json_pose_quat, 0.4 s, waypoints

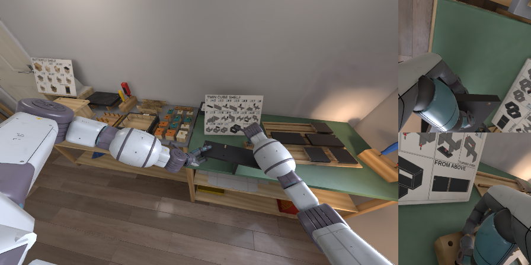R 803 -249 30, 4 -4 -100, 80 -59 5, 0, tips 24 46 133, 28 69 135, 9 54 82. L 618 42 122, 73 -68 -1, 1 0 100, 10, tips 21 -37 154, 29 -67 154, 6 -68 153. Base. Camera 131 14 754, 70 12 -71, 17 -99 0
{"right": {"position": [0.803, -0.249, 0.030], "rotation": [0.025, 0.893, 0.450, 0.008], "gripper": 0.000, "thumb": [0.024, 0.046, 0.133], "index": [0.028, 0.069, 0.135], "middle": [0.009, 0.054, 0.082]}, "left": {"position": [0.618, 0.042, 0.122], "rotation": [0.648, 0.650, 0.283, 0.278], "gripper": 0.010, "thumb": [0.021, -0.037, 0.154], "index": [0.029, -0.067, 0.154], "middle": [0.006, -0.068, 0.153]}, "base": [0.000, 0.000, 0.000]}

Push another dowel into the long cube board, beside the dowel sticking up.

{"right": {"position": [0.803, -0.249, 0.039], "rotation": [0.025, 0.891, 0.454, 0.008], "gripper": 0.001, "thumb": [0.025, 0.051, 0.131], "index": [0.028, 0.063, 0.133], "middle": [0.009, 0.056, 0.079]}, "left": {"rotation": [0.651, 0.646, 0.283, 0.280], "gripper": 0.000, "thumb": [0.021, -0.053, 0.150], "index": [0.029, -0.057, 0.150], "middle": [0.006, -0.064, 0.151]}, "base": [0.000, 0.000, 0.001]}
